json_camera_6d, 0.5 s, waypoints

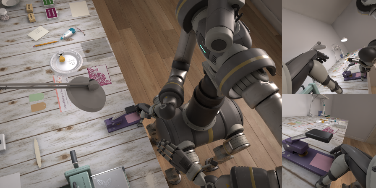R -29 111 1340, -54 62 56, -39 -78 49, 61, tips 13 -11 103, 13 89 104, 5 36 62, -9 34 55, -18 33 49. L 108 213 1050, -50 -14 86, 55 71 43, 81, tips 13 10 103, 18 -89 104, 3 -89 105, -11 -90 102, -24 -88 86. Camera 1944, 7 -56 -83
{"right": {"position": [-0.029, 0.111, 1.340], "rotation": [-0.741, -0.047, -0.669, -0.392, -0.780, 0.488], "gripper": 0.061, "thumb": [0.013, -0.011, 0.103], "index": [0.013, 0.089, 0.104], "middle": [0.005, 0.036, 0.062], "ring": [-0.009, 0.034, 0.055], "little": [-0.018, 0.033, 0.049]}, "left": {"position": [0.108, 0.213, 1.050], "rotation": [0.671, -0.686, 0.280, 0.551, 0.715, 0.431], "gripper": 0.081, "thumb": [0.013, 0.010, 0.103], "index": [0.018, -0.089, 0.104], "middle": [0.003, -0.089, 0.105], "ring": [-0.011, -0.090, 0.102], "little": [-0.024, -0.088, 0.086]}}

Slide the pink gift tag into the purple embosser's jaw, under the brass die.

{"right": {"position": [-0.027, 0.106, 1.334], "rotation": [-0.741, -0.047, -0.669, -0.392, -0.780, 0.488], "gripper": 0.061, "thumb": [0.013, -0.011, 0.103], "index": [0.013, 0.089, 0.104], "middle": [0.005, 0.036, 0.062], "ring": [-0.009, 0.034, 0.055], "little": [-0.018, 0.032, 0.050]}, "left": {"position": [0.108, 0.214, 1.050], "rotation": [0.671, -0.686, 0.280, 0.551, 0.715, 0.431], "gripper": 0.081, "thumb": [0.013, 0.010, 0.103], "index": [0.018, -0.089, 0.104], "middle": [0.003, -0.089, 0.105], "ring": [-0.011, -0.090, 0.102], "little": [-0.024, -0.088, 0.086]}}
